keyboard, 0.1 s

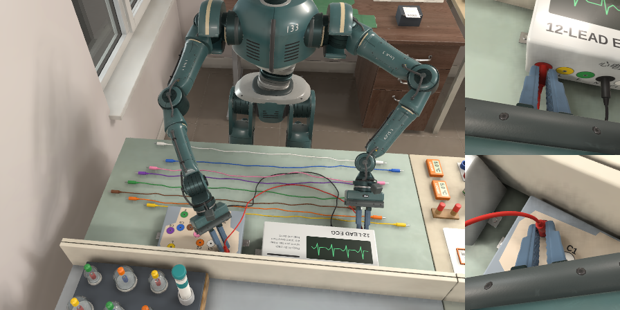R -71 1084 616, 36 76 -54, -83 0 -56, 11. L 360 1100 671, -8 63 -77, -99 2 12, 11. Base. Camera 1145, -3 74 67, 100 4 0

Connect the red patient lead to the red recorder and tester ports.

R> z15 L> w1 z14
